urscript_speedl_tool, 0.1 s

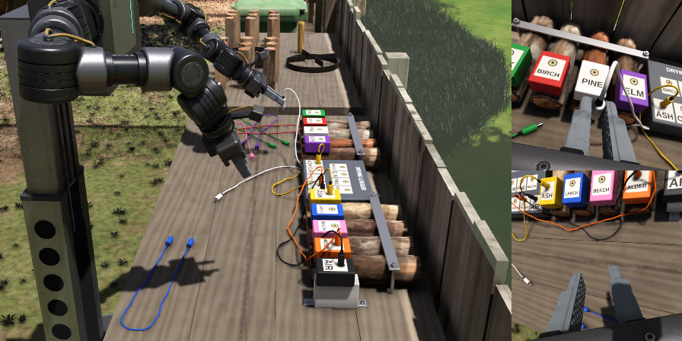R -28 557 1238, 36 85 39, 27 31 -91, 27. L 79 650 1969, 81 58 -3, -3 -1 -100, 13. Base. Camera 1701, 0 42 91, 100 0 0

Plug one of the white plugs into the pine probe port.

speedl(in_tool([0.000, 0.000, 0.000, 0.00, 0.00, 0.00]), a=5) # right
rq_move(193) # right
speedl(in_tool([0.077, -0.015, 0.110, 0.00, 0.00, 0.00]), a=5) # left
rq_move(254) # left
set_base([0.000, 0.000, 0.00])
